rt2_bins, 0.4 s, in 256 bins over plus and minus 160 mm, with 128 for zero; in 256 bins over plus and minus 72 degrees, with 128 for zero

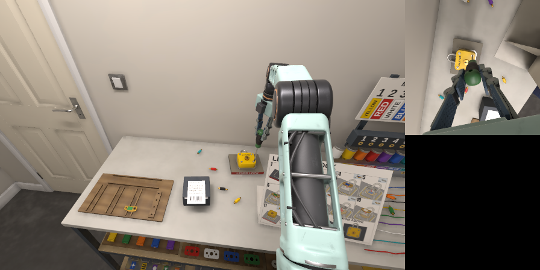R 682 -37 250, 1 0 -100, -84 -55 -1, 31. Base. Camera 4 146 773, 77 10 -63, 13 -99 0

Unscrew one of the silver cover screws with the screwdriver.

0 128 128 128 128 128 211 254 128 128 128
